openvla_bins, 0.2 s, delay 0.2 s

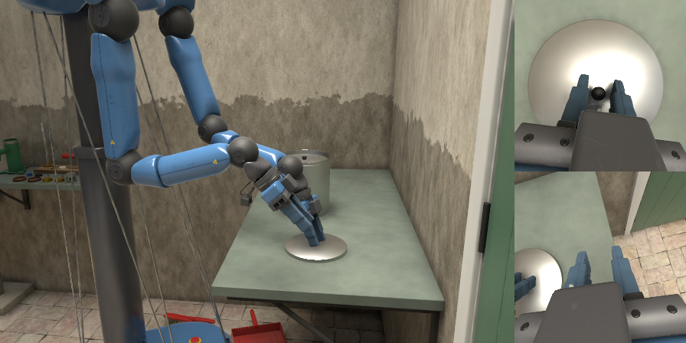R 115 120 1058, 67 74 4, -25 28 -93, 30. L 174 199 1289, 35 94 3, -58 25 -78, 30. Base. Camera 584, -3 -96 -28

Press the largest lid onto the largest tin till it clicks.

128 128 128 128 128 128 80 128 128 129 128 128 126 0 128 128 128
